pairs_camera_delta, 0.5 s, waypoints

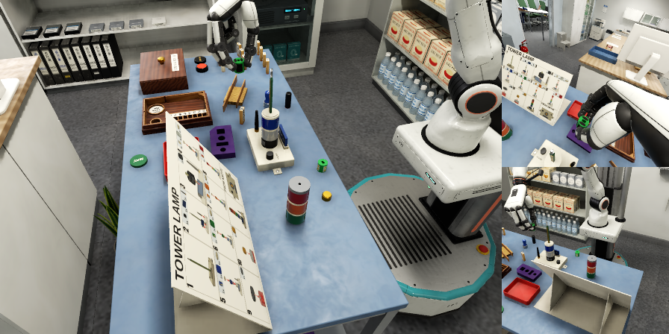R -31 -271 850, 14 88 45, -95 24 -18, 20, tips 21 45 177, 34 86 178, 9 87 178, -15 61 80, -31 59 72. Base. Camera 710, -2 -70 -71

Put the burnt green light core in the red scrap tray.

position x=-120 y=+93 z=+62 rotation rx=+0.0 ry=+4.3 rz=+5.7 grip=-15 thumb thumb_x=+1 thumb_y=+11 thumb_z=-3 index index_x=-1 index_y=-5 index_z=-2 middle middle_x=+1 middle_y=-5 middle_z=-2 ring ring_x=+0 ring_y=+1 ring_z=+0 little little_x=+1 little_y=+0 little_z=+0 | base forward=+0 left=+0 turn_left=+0.0
